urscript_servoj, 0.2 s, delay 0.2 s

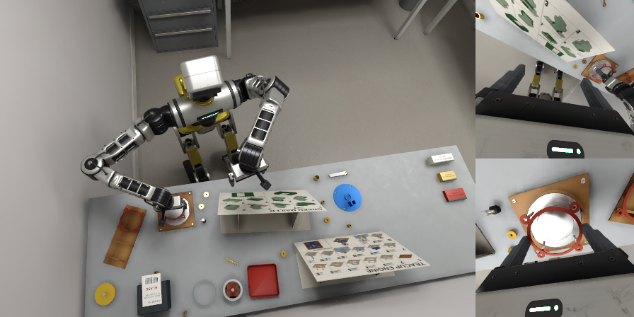R joints 99 72 -99 119 92 -88 62, 374 -301 78, 1 1 -100, -27 -96 -1, 103. L joints 142 1 -123 56 -32 99 -136, 450 18 363, 0 0 -100, 0 -100 0, 110. Torso joints 347. Base. Camera 708 -150 1329, -33 16 -93, 40 92 2
servoj([1.7287, 1.2517, -1.7328, 2.0731, 1.6072, -1.5283, 1.0904]) # right
rq_move(17) # right
servoj([2.4789, 0.0088, -2.1515, 0.9854, -0.5524, 1.7302, -2.3651]) # left
rq_move(0) # left
set_torso([0.347])
set_base([0.000, 0.000, 0.0000])

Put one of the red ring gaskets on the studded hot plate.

servoj([1.7031, 1.2512, -1.7440, 2.0731, 1.5836, -1.5016, 1.0914]) # right
rq_move(28) # right
set_base([0.000, 0.000, -0.0003])
